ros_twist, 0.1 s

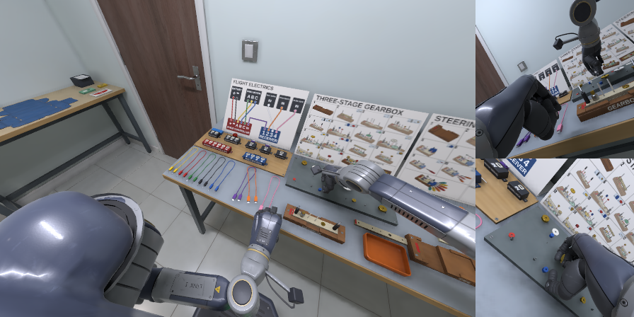R 593 -113 48, 3 0 -100, 99 16 3, 10, tips 17 29 106, 18 65 108, 6 43 74, -10 40 66, -22 39 59. L 373 18 70, 76 -7 -65, -65 -9 -75, 0, tips 21 -44 80, 18 -48 125, 6 -43 74, -10 -40 66, -22 -38 60. Base. Camera 107 35 573, 64 31 -70, 43 -90 0

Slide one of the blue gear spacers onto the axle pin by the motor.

right_twist: {linear: {x: 0.000, y: -0.002, z: -0.009}, angular: {x: 0.00, y: 0.00, z: 0.00}}
right_gripper: {position: 0.010}
right_thumb: {thumb_x: 0.000, thumb_y: 0.000, thumb_z: 0.000}
right_index: {index_x: 0.000, index_y: 0.000, index_z: 0.000}
right_middle: {middle_x: 0.000, middle_y: 0.000, middle_z: 0.000}
right_ring: {ring_x: 0.000, ring_y: 0.000, ring_z: 0.000}
right_little: {little_x: 0.000, little_y: 0.000, little_z: 0.000}
left_twist: {linear: {x: 0.000, y: 0.000, z: 0.000}, angular: {x: 0.00, y: 0.00, z: 0.00}}
left_gripper: {position: 0.000}
left_thumb: {thumb_x: 0.000, thumb_y: 0.000, thumb_z: 0.000}
left_index: {index_x: 0.000, index_y: 0.000, index_z: 0.000}
left_middle: {middle_x: 0.000, middle_y: 0.000, middle_z: 0.000}
left_ring: {ring_x: 0.000, ring_y: 0.000, ring_z: 0.000}
left_little: {little_x: 0.000, little_y: 0.000, little_z: 0.000}
cmd_vel: {linear: {x: 0.000, y: 0.000}, angular: {z: 0.00}}
